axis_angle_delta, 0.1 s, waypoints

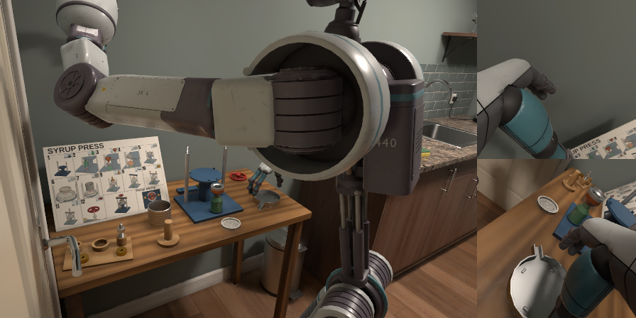R 432 -463 61, 1 1 -100, 29 96 1, 119, tips 21 -21 147, 30 136 149, 6 137 151. L 862 46 618, 0 0 -100, -94 33 1, 119, tips 21 14 152, 30 -130 154, 6 -130 154. Base. Camera -184 685 705, 52 -77 -37, -80 -59 8

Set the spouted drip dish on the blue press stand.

right position: -0.9 -0.1 -0.3; rotation: -0.49 0.21 0.85 0.4; thumb: 0.0 0.0 0.1; index: 0.0 0.1 -0.1; middle: 0.0 -0.1 0.0
left position: 0.0 0.2 0.0; thumb: 0.0 0.0 0.0
base: 0.0 0.0 0.0
